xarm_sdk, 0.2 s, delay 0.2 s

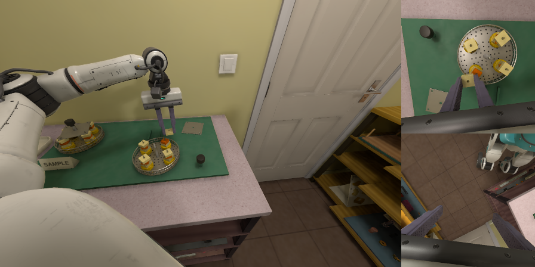R 400 -299 263, 0 0 -100, 0 100 0, 128. L 447 385 94, 1 0 -100, -74 67 -1, 29. Base. Head 32 39. Camera 143 45 431, 66 41 -63, 52 -85 0
right.set_servo_cartesian([399.6, -299.1, 262.9, -180.0, -0.1, -179.9])
right.set_gripper_position(850)
left.set_servo_cartesian([446.8, 384.8, 93.6, -179.4, 0.3, -132.1])
left.set_gripper_position(193)
base.move(0.0, 0.0, 0.0)
head.move(31.5, 39.1)

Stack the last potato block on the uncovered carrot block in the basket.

right.set_servo_cartesian([399.7, -299.2, 262.8, -179.9, -0.1, -179.9])
left.set_servo_cartesian([426.7, 400.6, 98.4, -179.9, 0.0, -128.2])
left.set_gripper_position(167)
